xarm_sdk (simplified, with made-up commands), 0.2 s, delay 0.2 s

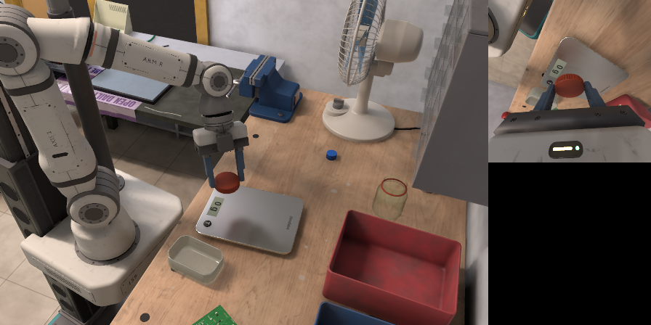R 333 153 93, 28 -25 -93, 66 76 -1, 57. Camera 723 -437 769, -38 65 -66, 86 51 0
arm.set_servo_cartesian([332.8, 153.4, 93.1, -179.7, 22.3, 139.2])
arm.set_gripper_position(441)

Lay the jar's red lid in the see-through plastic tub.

arm.set_servo_cartesian([347.1, 78.3, 91.3, -179.6, 22.8, 122.3])
arm.set_gripper_position(411)
